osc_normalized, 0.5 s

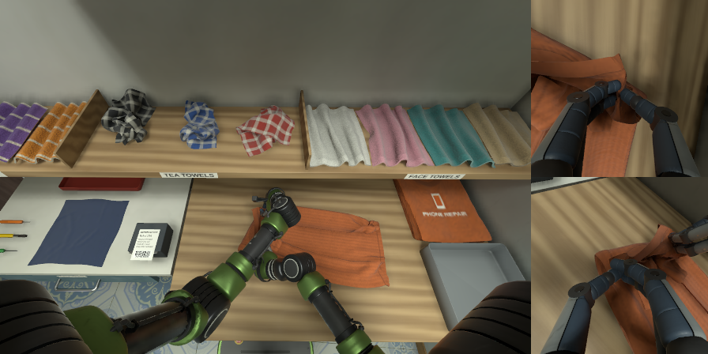R 400 41 76, 68 39 -62, 67 -66 33, 0, tips 0 -1 144, 12 -4 144, -12 9 146. L 565 1 69, 20 31 -93, 98 -7 19, 0, tips 0 9 145, 12 -6 147, -12 -9 145. Base. Head 0 54. Camera 105 -1 933, 58 0 -81, 0 -100 0

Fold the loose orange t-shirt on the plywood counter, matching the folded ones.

[0.000, 0.000, 0.000, 0.000, 0.000, 0.000, 1.00, 0.000, 0.000, 0.000, 0.000, 0.000, 0.000, 0.000, 0.000, 0.000, 0.005, 0.007, -0.002, 0.000, 0.000, 0.000, 1.00, 0.000, 0.000, 0.000, 0.000, 0.000, 0.000, 0.000, 0.000, 0.000, 0.000, 0.000, 0.000, 0.000, 0.000]
